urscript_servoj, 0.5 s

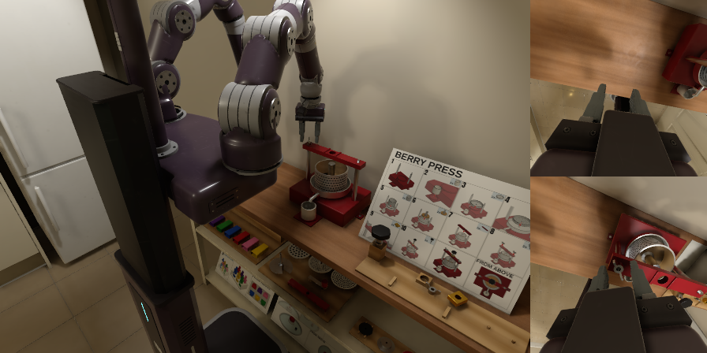R joints -24 46 23 71 0 39 -8, 500 5 1036, 1 0 -100, 52 -85 0, 42. L joints 3 33 23 107 0 17 0, 417 209 1033, 1 0 -100, 6 -100 0, 45. Torso joints 888. Base. Camera -337 -653 1539, 58 62 -53, 71 -70 -4
servoj([-0.4170, 0.8069, 0.3967, 1.2398, -0.0023, 0.6861, -0.1321]) # right
rq_move(142) # right
servoj([0.0548, 0.5741, 0.3987, 1.8602, -0.0065, 0.2946, 0.0083]) # left
rq_move(133) # left
set_torso([0.888])
set_base([0.000, 0.000, 0.0000])

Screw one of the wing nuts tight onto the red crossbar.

servoj([-0.4165, 0.8182, 0.4069, 1.2385, 0.0056, 0.6609, -0.3483]) # right
rq_move(167) # right
set_base([0.000, 0.000, -0.0003])
